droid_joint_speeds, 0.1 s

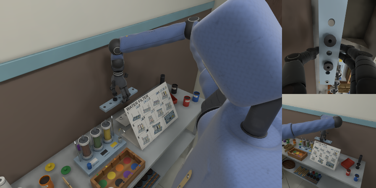R joints 118 67 -126 107 -77 7 -37, 670 -541 1089, 0 1 -100, -96 27 1, 53, tips 0 -38 176, 15 38 178, -15 38 178. Torso joints 842. Base. Camera 148 288 1822, 33 -74 -58, -91 -42 2

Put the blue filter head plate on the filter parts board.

[0.10, 0.17, -0.24, -0.28, 0.07, 0.00, -0.45, 0.75, 0.000, 0.000, 0.000, 0.000, 0.000, 0.000, 0.000, 0.000, 0.000, -0.005, 0.000, 0.000, 0.00]
